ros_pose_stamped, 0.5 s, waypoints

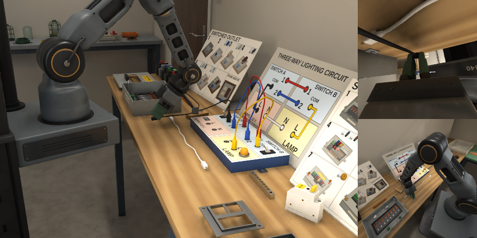R 389 30 47, -49 33 -80, -57 -82 1, 11. Base. Camera -265 -1045 492, 54 77 -35, 82 -57 1
pose: {position: {x: 0.3892, y: 0.0297, z: 0.0465}, orientation: {x: -0.907, y: 0.284, z: 0.300, w: 0.089}}
gripper: {position: 0.0107}
base: {forward: 0.0000, left: 0.0000, turn_left: 0.000}

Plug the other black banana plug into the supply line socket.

pose: {position: {x: 0.4212, y: -0.0141, z: 0.0702}, orientation: {x: -0.928, y: 0.370, z: 0.046, w: 0.012}}
gripper: {position: 0.0005}
